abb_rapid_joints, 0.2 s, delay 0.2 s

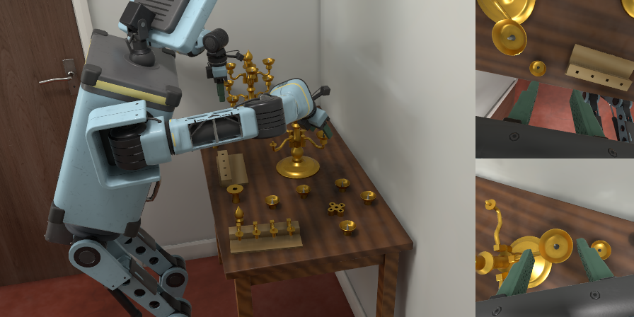R joints 117 0 -107 69 -104 47 -134, 626 115 194, 45 35 -82, 55 -83 -5, 60. L joints 117 91 -90 129 92 -92 38, 338 419 232, 0 0 -100, 0 -100 0, 45. Torso joints 432. Base. Camera 179 -1474 1055, 9 86 -50, 99 -15 -8
T_ROB_R: MoveAbsJ [117.1,-0.1,-106.7,68.9,-103.7,46.6,-133.8], vmax, fine, tool0;
T_ROB_R: g_MoveTo 59.7;
T_ROB_L: MoveAbsJ [116.7,91.4,-89.8,129.5,92.1,-92.3,37.9], vmax, fine, tool0;
T_ROB_L: g_MoveTo 44.5;
Set_torso [431.7];
Set_base [0.0,0.0,0.0];

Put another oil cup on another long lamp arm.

T_ROB_R: MoveAbsJ [121.2,9.8,-109.4,80.5,-106.9,47.8,-125.8], vmax, fine, tool0;
T_ROB_R: g_MoveTo 65.8;
T_ROB_L: MoveAbsJ [116.6,91.3,-89.9,129.4,92.0,-92.3,37.9], vmax, fine, tool0;
Set_base [-0.1,-0.1,0.0];
